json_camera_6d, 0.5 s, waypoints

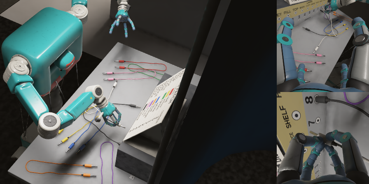R -110 160 1717, 51 74 43, -24 -36 90, 10, tips 0 -8 118, 17 0 122, 0 15 121, -3 0 115. L -96 -363 1937, -1 95 -31, -32 -30 -90, 126, tips 0 73 123, 73 0 123, 0 -73 123, -73 0 123. Base. Camera 1513, 13 -66 -74
{"right": {"position": [-0.110, 0.160, 1.717], "rotation": [-0.828, 0.561, 0.006, -0.239, -0.363, 0.901], "gripper": 0.010, "thumb": [0.000, -0.008, 0.118], "index": [0.017, 0.000, 0.122], "middle": [0.000, 0.015, 0.121], "ring": [-0.003, 0.000, 0.115]}, "left": {"position": [-0.096, -0.363, 1.937], "rotation": [0.948, -0.087, -0.305, -0.317, -0.303, -0.899], "gripper": 0.126, "thumb": [0.000, 0.073, 0.123], "index": [0.073, 0.000, 0.123], "middle": [0.000, -0.073, 0.123], "ring": [-0.073, 0.000, 0.123]}, "base": [0.000, 0.000, 0.000]}

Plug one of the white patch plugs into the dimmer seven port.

{"right": {"position": [-0.101, 0.213, 1.751], "rotation": [-0.827, 0.563, 0.006, -0.240, -0.362, 0.901], "gripper": 0.000, "thumb": [0.000, -0.003, 0.115], "index": [-0.006, 0.000, 0.108], "middle": [0.000, -0.007, 0.108], "ring": [0.004, 0.000, 0.111]}, "left": {"position": [-0.096, -0.363, 1.937], "rotation": [0.948, -0.087, -0.306, -0.317, -0.303, -0.899], "gripper": 0.126, "thumb": [0.000, 0.073, 0.123], "index": [0.073, 0.000, 0.123], "middle": [0.000, -0.073, 0.123], "ring": [-0.073, 0.000, 0.123]}, "base": [0.000, 0.000, 0.000]}
